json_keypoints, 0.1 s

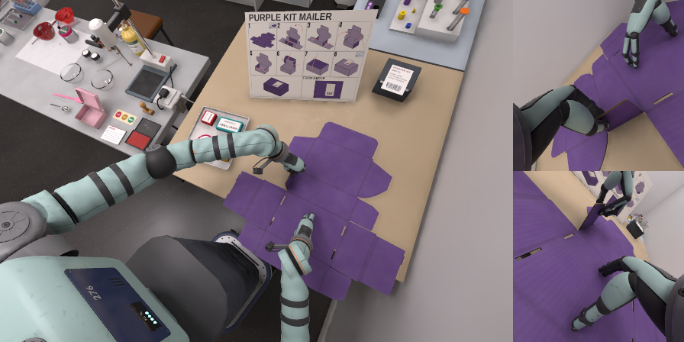R 428 -177 814, 1 0 -100, 98 19 1, 81, tips 13 -11 103, 18 89 104, 3 90 105. L 560 -45 860, 0 0 -100, -38 93 0, 0, tips 12 -30 105, 17 -39 104, 3 -43 105. Base. Camera 346 -177 1623, 17 29 -94, 62 -77 -13
{"right": {"points": [426.0, -176.5, 933.8, 378.4, -186.2, 813.1, 477.2, -167.4, 814.5], "thumb": [12.8, -11.1, 103.0], "index": [17.7, 89.3, 104.1], "middle": [3.5, 89.7, 105.2]}, "left": {"points": [560.3, -44.8, 979.6, 556.6, -35.4, 859.6, 564.2, -54.0, 859.6], "thumb": [12.1, -29.7, 104.6], "index": [17.1, -39.1, 104.4], "middle": [2.8, -42.9, 105.0]}, "base": [0.0, 0.0, 0.000]}

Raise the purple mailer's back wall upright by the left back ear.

{"right": {"points": [429.5, -176.5, 924.4, 377.1, -186.7, 805.8, 475.8, -167.6, 803.1], "thumb": [12.3, -10.9, 102.5], "index": [17.8, 89.0, 104.3], "middle": [5.2, 85.6, 107.2]}, "left": {"points": [556.6, -46.3, 982.5, 552.7, -36.9, 862.5, 560.3, -55.5, 862.5], "thumb": [14.6, -44.9, 98.9], "index": [16.6, -32.6, 101.5], "middle": [3.5, -37.5, 102.2]}}
